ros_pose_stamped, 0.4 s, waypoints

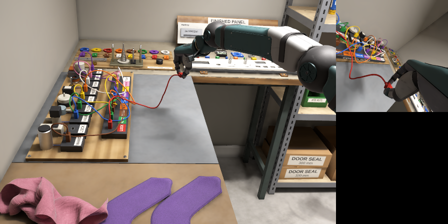R 815 349 162, 24 0 -97, 83 52 20, 5, tips 15 32 124, 16 60 125, 7 45 62. Base. Camera -246 530 608, 86 -12 -49, -10 -99 6
pose: {position: {x: 0.8153, y: 0.3493, z: 0.1620}, orientation: {x: 0.488, y: 0.865, z: 0.059, w: 0.105}}
gripper: {position: 0.0051}
thumb: {thumb_x: 0.0153, thumb_y: 0.0322, thumb_z: 0.1239}
index: {index_x: 0.0161, index_y: 0.0599, index_z: 0.1251}
middle: {middle_x: 0.0069, middle_y: 0.0447, middle_z: 0.0624}
base: {forward: 0.0000, left: 0.0000, turn_left: 0.000}

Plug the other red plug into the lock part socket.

pose: {position: {x: 0.8136, y: 0.3518, z: 0.1621}, orientation: {x: 0.487, y: 0.865, z: 0.059, w: 0.105}}
gripper: {position: 0.0000}
thumb: {thumb_x: 0.0183, thumb_y: 0.0462, thumb_z: 0.1199}
index: {index_x: 0.0175, index_y: 0.0473, index_z: 0.1207}
middle: {middle_x: 0.0068, middle_y: 0.0448, middle_z: 0.0623}
base: {forward: 0.0000, left: 0.0000, turn_left: 0.177}
